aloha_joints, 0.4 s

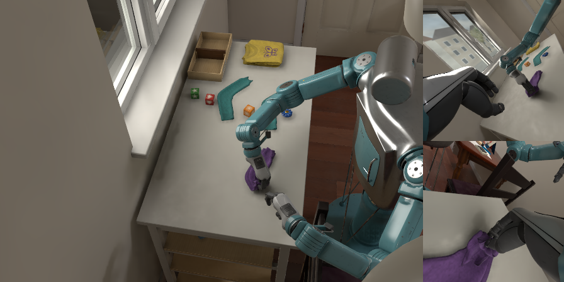R joints 73 14 -61 72 87 -77 -57, 532 -2 38, 1 0 -100, -23 97 0, 0, tips 15 37 124, 21 53 126, 4 50 126. L joints 53 44 -10 99 102 -79 -40, 540 222 232, 17 -47 -87, -30 81 -50, 27, tips 15 -26 124, 21 -67 125, 4 -68 125. Torso joints 205. Base. Camera 758 910 1423, -3 -64 -77, -99 12 -6
[0.919, 0.766, -0.168, 1.721, 1.783, -1.380, -0.692, 0.28, 0.015, -0.026, 0.124, 0.021, -0.067, 0.125, 0.004, -0.068, 0.125, 1.281, 0.249, -1.069, 1.258, 1.513, -1.350, -0.995, 0.00, 0.015, 0.037, 0.124, 0.021, 0.053, 0.126, 0.004, 0.050, 0.126, 0.205, 0.000, 0.000, 0.000]

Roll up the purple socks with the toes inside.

[0.918, 0.766, -0.168, 1.721, 1.783, -1.380, -0.692, 0.28, 0.015, -0.026, 0.124, 0.021, -0.067, 0.125, 0.004, -0.067, 0.125, 1.129, 0.441, -0.909, 1.489, 1.596, -1.201, -0.898, 0.00, 0.021, 0.077, 0.102, 0.019, 0.024, 0.110, 0.006, 0.034, 0.116, 0.205, 0.000, 0.000, 0.000]
